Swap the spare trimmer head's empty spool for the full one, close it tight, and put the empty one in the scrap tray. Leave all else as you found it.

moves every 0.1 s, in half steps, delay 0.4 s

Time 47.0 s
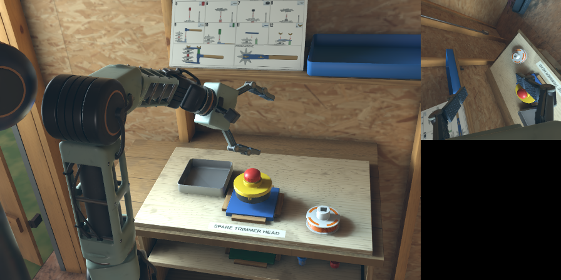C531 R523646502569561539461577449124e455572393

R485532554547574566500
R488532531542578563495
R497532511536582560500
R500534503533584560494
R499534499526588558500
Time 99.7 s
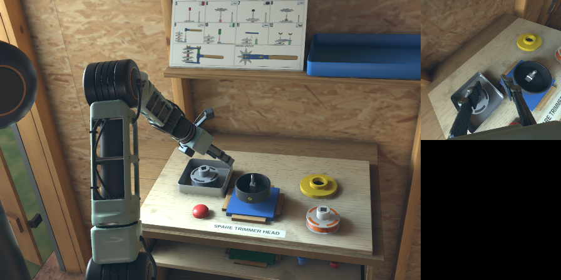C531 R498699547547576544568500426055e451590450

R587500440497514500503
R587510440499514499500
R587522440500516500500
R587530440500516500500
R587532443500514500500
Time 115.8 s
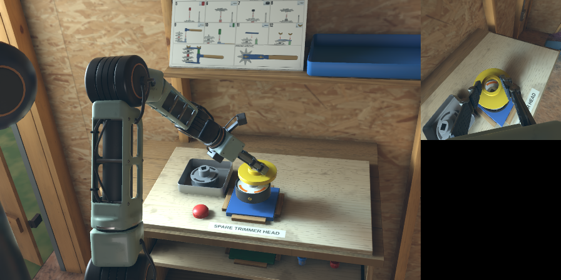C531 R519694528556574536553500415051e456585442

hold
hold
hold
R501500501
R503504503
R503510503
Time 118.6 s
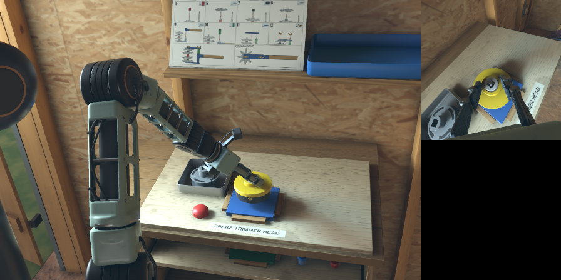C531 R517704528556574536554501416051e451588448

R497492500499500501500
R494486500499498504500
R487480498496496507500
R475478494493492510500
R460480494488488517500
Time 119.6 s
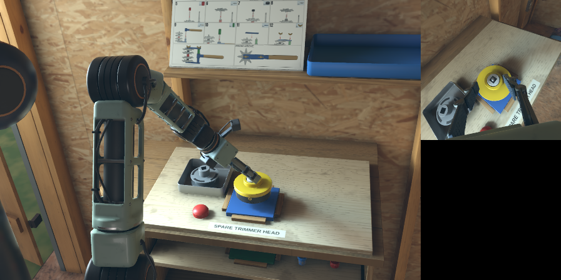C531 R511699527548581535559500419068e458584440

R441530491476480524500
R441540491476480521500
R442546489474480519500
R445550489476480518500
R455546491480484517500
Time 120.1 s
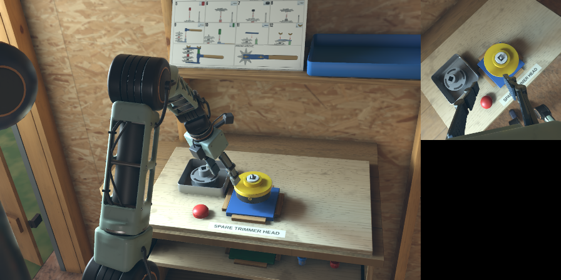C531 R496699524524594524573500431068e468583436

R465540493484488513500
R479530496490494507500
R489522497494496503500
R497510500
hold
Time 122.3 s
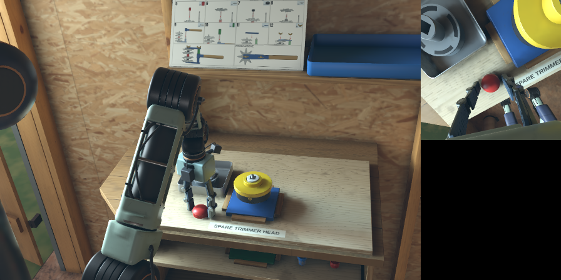C531 R478725521500600500585500448061e478599454

hold
hold
hold
R503490500
R506476500
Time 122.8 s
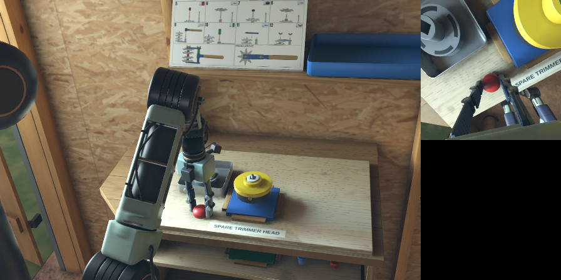C531 R478725521500600500585500448045e478599454

R517456503
R530440507
R545424509
R555416511
R565416512
R572428514
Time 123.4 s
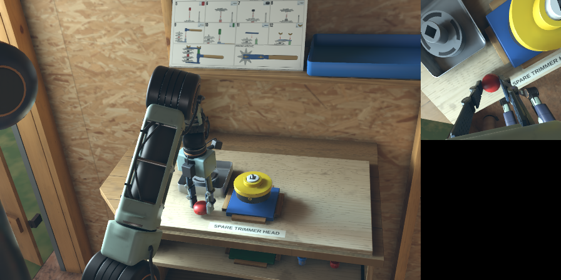C531 R480720521501600500585500448045e479597451

R580448517
R586468517
R583490517e527526516
R576502515
R556506512
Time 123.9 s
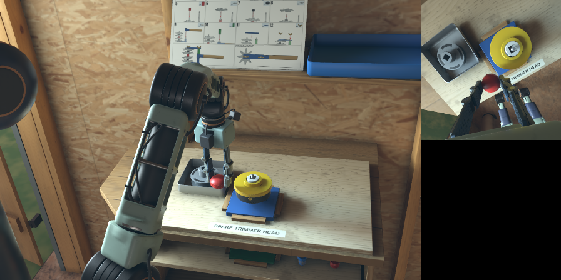C531 R495699525500600500585500448045e482593445

R538504508
R517502503
hold
hold
hold
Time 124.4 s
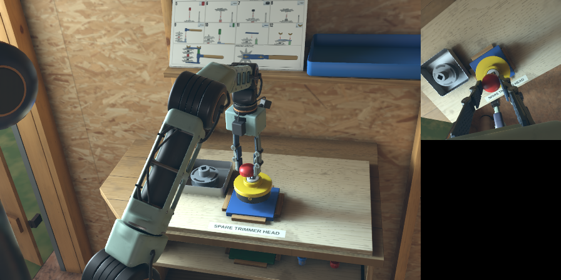C531 R516695529500600500585500448045e490600448

hold
R500506500
R499512501
R499518501
R500520500
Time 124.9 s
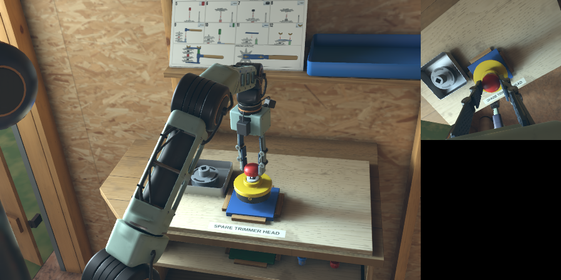C531 R518695529500600500585500448045e491601449

R500516500
R500508500
R500508500
hold
hold
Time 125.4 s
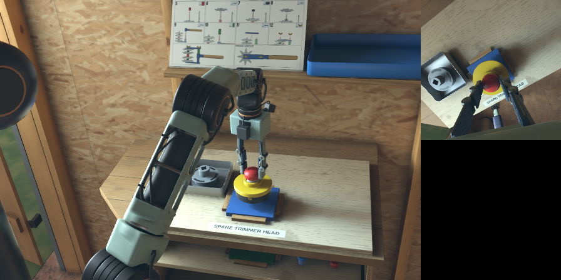C531 R518699529500600500585500448045e491602450

R500508500500530500500
R500508500501562501500
R500508500501586501500
R500508500501604501500
R500508500501612501500
R500508500501614501500
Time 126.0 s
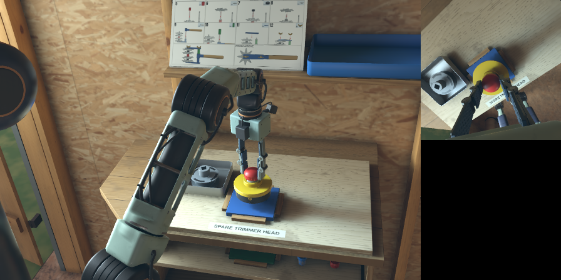C531 R518699529500600500577500436045e491602450

R499508501501614501500
R499508501501612501500
R499508501501612501500
R499508501501612501500
R499508501501612501500
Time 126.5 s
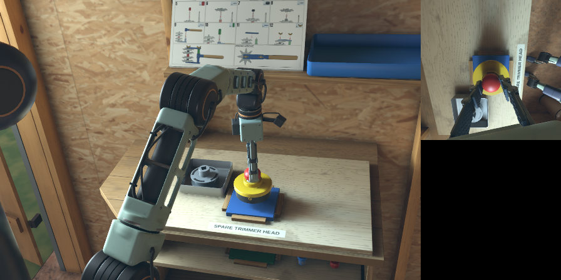C531 R518699529501600499490500400045e485601453

R500508503503614500500e472500514
R500508503503614500500e470500515
R500508503501614501500
R500508503500614500500
R501508504500614500500
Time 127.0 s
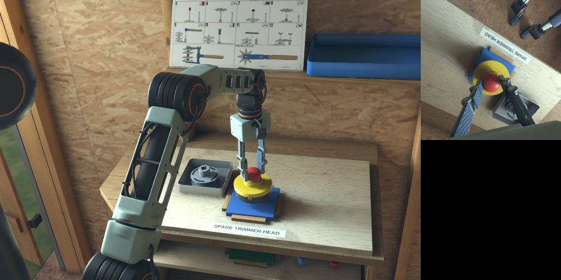C531 R518699529500600499409500458045e480601455

R503508503501614501500
R503508503500612500500
R503508503500612500500
R503508503501612501500
R504508501500614500500
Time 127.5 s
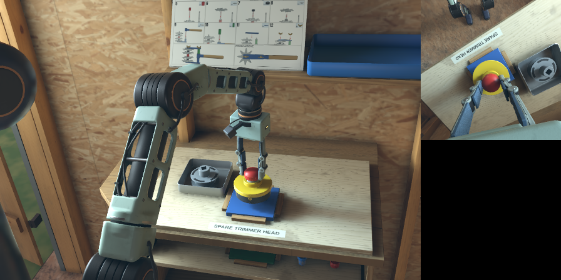C531 R517699529500600500418500558045e473601459

R504508501500614500500
R503508500501614501500e474512517
R503508500500608500500
R504508499500582500500
R504508499500556500500
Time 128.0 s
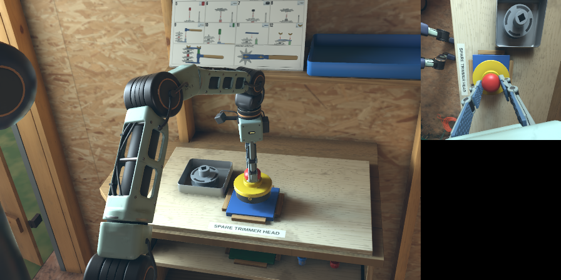C531 R517699529500600500508500600045e467603462

R503508497500542500500
R503508497500538500500
R503508497500538500500
R503508497500542500500
R503508497500568500500
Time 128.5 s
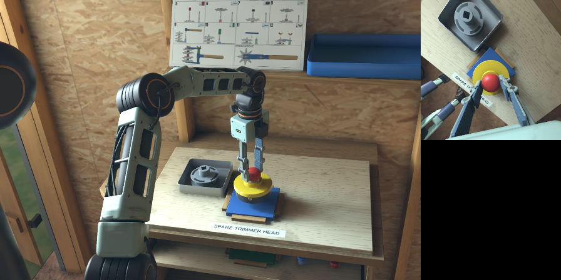C531 R517699529500600500574500567045e462606466

R503508497500596500500
R503508497500610500500
R501508496499610501500
R501508496499596501500
R500508497499578501500e483518514
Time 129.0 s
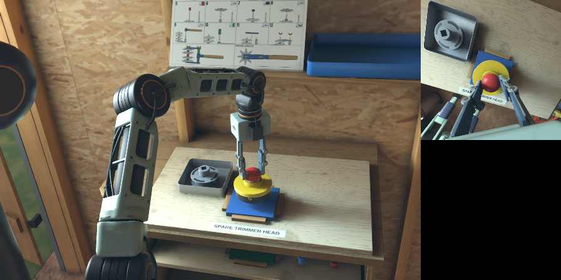C531 R517699530500600501597500523045e460607467

R500508497499546501500
hold
hold
hold
R500500500500500500500
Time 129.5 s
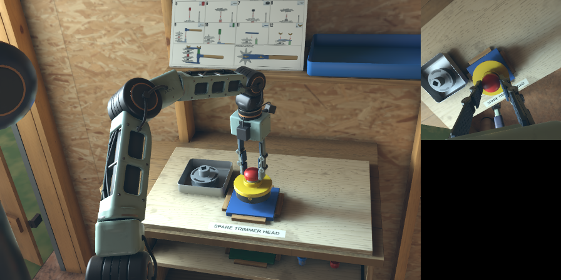C531 R518699529500600500582500443045e455611470

hold
hold
hold
R500500500500500500513
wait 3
R500502500500490500500
R499506499499462501500
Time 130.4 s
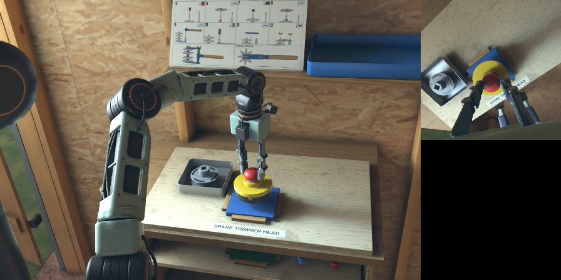C531 R518699529501600500580500440048e454611471

R500506497499432501500
R501502499500408500500
R500500500501394499500
R500500500501390499500
R500500500500388500500
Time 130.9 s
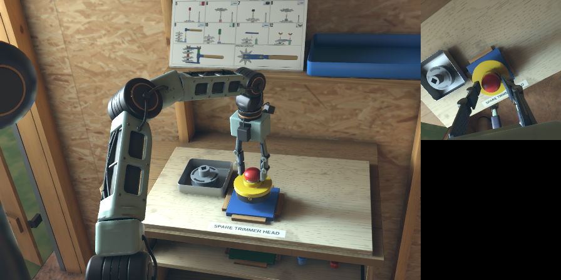C531 R517700529500600500590500456058e455611470

R500500500500388500500
R500500500500388500500
R500500500500390500500e517490489
R500500500500392500500
R500500500500390500500
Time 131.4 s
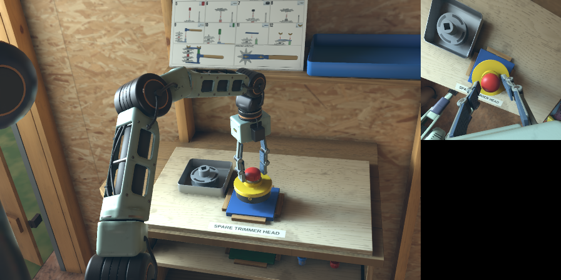C531 R518700529500600500585500552058e460606467

R500498500500390500500
R500498500501390499500
R500500500501390499500
R500500500499390499500
R500500500499390499500
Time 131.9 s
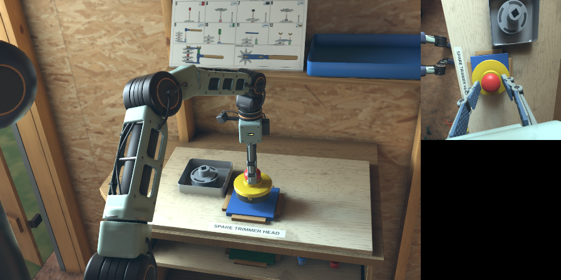C531 R518700529500600500498500600058e466603463

R500500500500390500500
R501500499500390500500
R500500500500388500500
R500500500500388500500e517500492
R500498500500388500500
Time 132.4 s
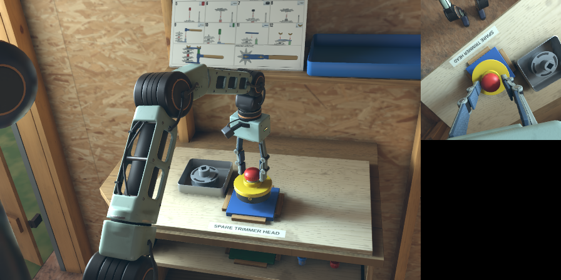C531 R518700529500600500413500549058e472601459

R500498500500388500500
R500500500500390500500
R500500500501390499500
R500500500501390499500
R500498500499388499500
